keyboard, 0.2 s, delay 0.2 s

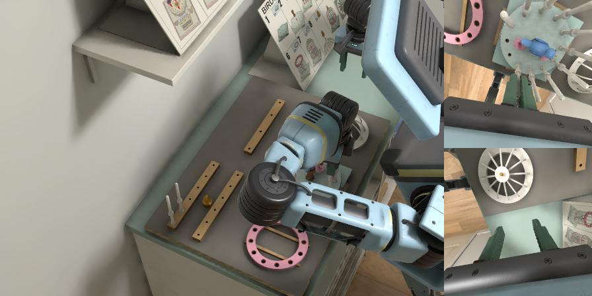R 283 1218 1273, 0 100 0, -88 0 48, 52. L 192 1255 966, 0 100 -1, 34 0 94, 6. Base. Camera 2196, -5 77 64, 100 6 0

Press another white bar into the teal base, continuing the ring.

L> f4 x6
